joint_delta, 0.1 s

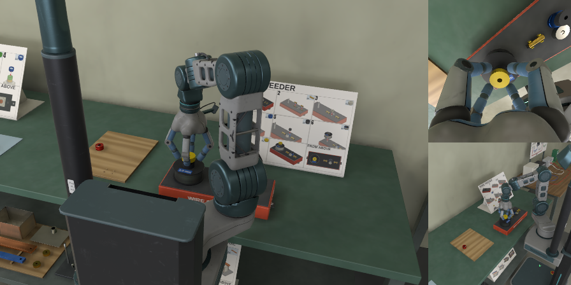R joints 40 -82 -4 123 0 61 -146, 400 85 132, 0 0 -100, -99 -15 0, 50, tips 0 -35 158, 35 0 157, 0 34 157, -34 0 158. Torso joints 575. Base. Camera -602 -228 816, 83 19 -52, 25 -97 5

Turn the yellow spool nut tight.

R500500500500500500502487t500505500i490500501m500490501r506500500 B500500500
